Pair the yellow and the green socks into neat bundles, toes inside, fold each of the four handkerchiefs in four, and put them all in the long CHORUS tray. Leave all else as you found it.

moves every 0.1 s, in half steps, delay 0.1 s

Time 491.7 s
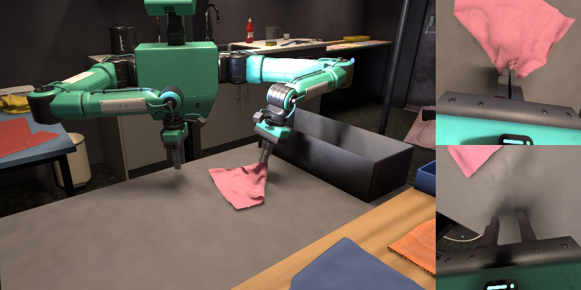C523 R466613481505600499481500402034e371562484 L534614486475597492446493584002e611556557

hold
R498500500
hold
hold
R498500500 L496496503
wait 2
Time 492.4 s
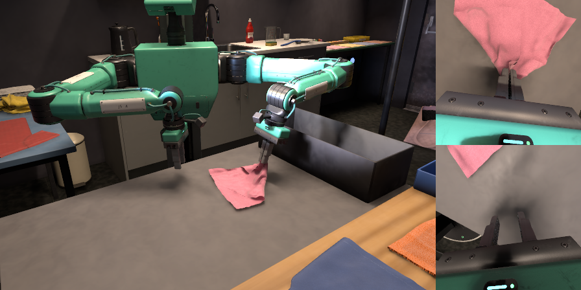C523 R466613481505600499482500402034e371562484 L533614486476597492446493584002e611556557

R498498502 L498498500
hold
L498498500500500500532
hold
hold
L498498502
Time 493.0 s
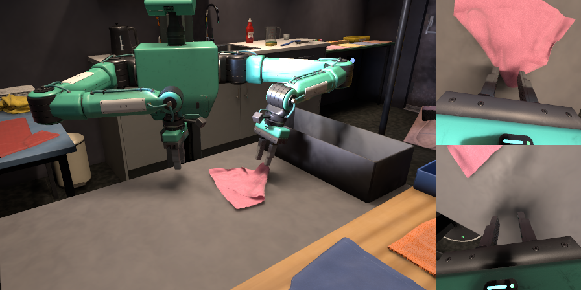C523 R466613481505600499482500402034e371562484 L533614486476597492446493584034e611556557

hold
hold
R501498504500508500500 L500490502500498500500
R505498505500516502500 L502484500502496498500
R516498509501524504500 L504480497502492498500
R522498512501530504500 L503480491503486495500
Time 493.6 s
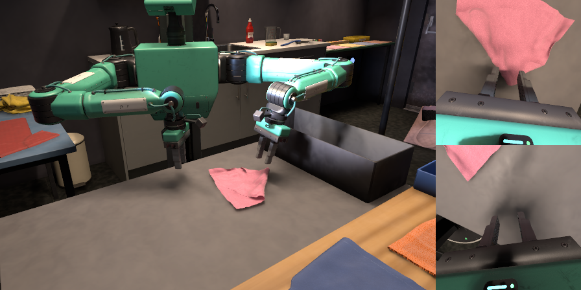C523 R468613481504600499472500404034e373562483 L534612485477597492443493582034e611555557

R525498514500530502500 L501484486503476495500
R522498512500528502500 L498488480505470495500
R525500514500528502500 L497492472505468495500
R529500515500528502500 L496492464505468493500
R533502516500528500500 L495492458507468493500
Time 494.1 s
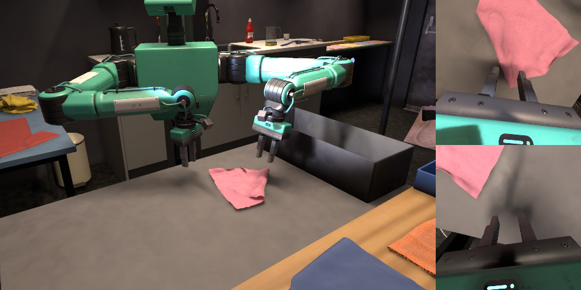C523 R474613484502600499450500413034e379562482 L534610480483598492426493567034e609554552

R535500516500528500500 L492492455505468495500e473488450
R535500516502528502500 L490492453505466495500e468486447
R535500516502528502500 L488492453505466493500e469488449
R533502514500528502500 L484496456505468493500e467492449
R528500511500528500500 L482496458505468495500
